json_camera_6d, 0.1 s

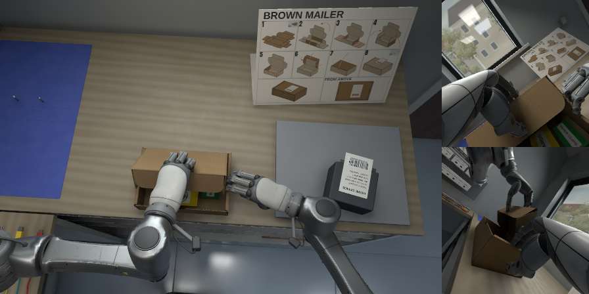R 45 119 964, -62 -4 78, -66 -52 -55, 40, tips 14 22 134, 25 78 136, 6 79 135, -11 79 131. L -83 60 862, 9 -16 98, -18 97 17, 45, tips 11 -4 134, 25 -66 135, 6 -65 135, -11 -66 131. Base. Camera 1882, 0 -33 -94
{"right": {"position": [0.045, 0.119, 0.964], "rotation": [-0.431, 0.853, -0.294, -0.656, -0.520, -0.547], "gripper": 0.040, "thumb": [0.014, 0.022, 0.134], "index": [0.025, 0.078, 0.136], "middle": [0.006, 0.079, 0.135], "ring": [-0.011, 0.079, 0.131]}, "left": {"position": [-0.083, 0.060, 0.862], "rotation": [0.980, 0.190, -0.064, -0.177, 0.969, 0.172], "gripper": 0.045, "thumb": [0.011, -0.004, 0.134], "index": [0.025, -0.066, 0.135], "middle": [0.006, -0.065, 0.135], "ring": [-0.011, -0.066, 0.131]}, "base": [0.000, 0.000, 0.000]}

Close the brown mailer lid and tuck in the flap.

{"right": {"position": [0.046, 0.121, 0.973], "rotation": [-0.435, 0.849, -0.301, -0.667, -0.528, -0.525], "gripper": 0.025, "thumb": [0.014, 0.023, 0.134], "index": [0.025, 0.079, 0.135], "middle": [0.006, 0.064, 0.132], "ring": [-0.011, 0.078, 0.131]}, "left": {"position": [-0.083, 0.075, 0.874], "rotation": [0.980, 0.189, -0.065, -0.165, 0.947, 0.276], "gripper": 0.044, "thumb": [0.011, -0.005, 0.134], "index": [0.026, -0.065, 0.135], "middle": [0.006, -0.065, 0.135], "ring": [-0.011, -0.066, 0.131]}, "base": [0.000, 0.000, 0.000]}
